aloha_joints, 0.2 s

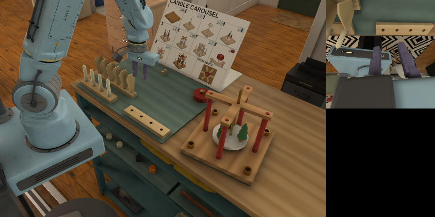R joints 27 22 38 132 -38 49 -9, 389 14 159, -14 -8 -99, 44 -90 1, 30. Torso joints 586. Base. Camera -30 -710 710, 45 61 -65, 81 -59 1
[0.475, 0.387, 0.669, 2.303, -0.661, 0.858, -0.149, 0.42, 0.586, 0.000, 0.000, 0.000]

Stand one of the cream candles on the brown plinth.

[0.360, 0.383, 0.683, 2.360, -0.634, 0.815, -0.005, 0.42, 0.586, 0.000, 0.000, 0.000]
